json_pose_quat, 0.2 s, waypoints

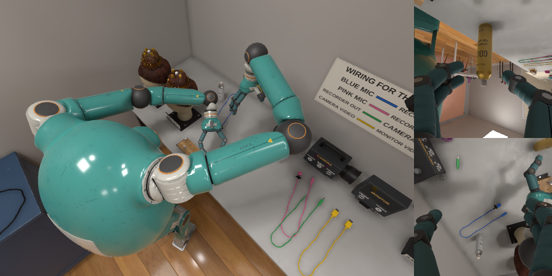R 478 -292 286, 0 0 -100, -77 64 0, 122, tips 0 -70 145, 12 69 146, -12 70 146. L 301 -213 125, -73 -39 -56, 47 -88 1, 56, tips 0 37 146, 12 -36 147, -12 -36 146. Base. Camera -121 -422 948, 48 27 -84, 43 -90 -4
{"right": {"position": [0.478, -0.292, 0.286], "rotation": [0.000, -0.425, 0.905, -0.002], "gripper": 0.122, "thumb": [0.000, -0.070, 0.145], "index": [0.012, 0.069, 0.146], "middle": [-0.012, 0.070, 0.146]}, "left": {"position": [0.301, -0.213, 0.125], "rotation": [0.115, 0.859, 0.211, -0.453], "gripper": 0.056, "thumb": [0.000, 0.037, 0.146], "index": [0.012, -0.036, 0.147], "middle": [-0.012, -0.036, 0.146]}, "base": [0.000, 0.000, 0.000]}

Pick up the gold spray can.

{"right": {"middle": [-0.012, 0.070, 0.147]}, "left": {"position": [0.285, -0.223, 0.112]}}
